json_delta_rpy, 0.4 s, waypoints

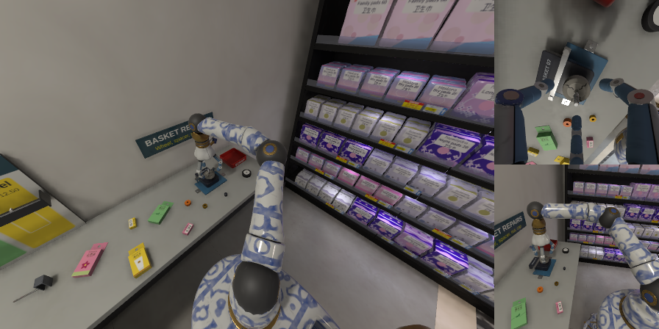R 553 -194 96, 0 -1 -100, -99 12 -1, 78, tips 0 -47 146, 41 24 147, -41 24 146. Base. Camera -1 91 651, 53 -53 -66, -71 -71 0

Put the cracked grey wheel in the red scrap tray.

{"arm": {"position": {"x": 0.1, "y": -0.4, "z": -26.0}, "rotation": {"roll": -0.1, "pitch": 0.0, "yaw": 0.4}, "thumb": {"thumb_x": 0.0, "thumb_y": 0.3, "thumb_z": -0.5}, "index": {"index_x": -0.3, "index_y": -0.2, "index_z": 0.0}, "middle": {"middle_x": -0.3, "middle_y": 0.3, "middle_z": 0.2}}, "base": {"forward": -0.1, "left": -0.1, "turn_left": 0.0}}
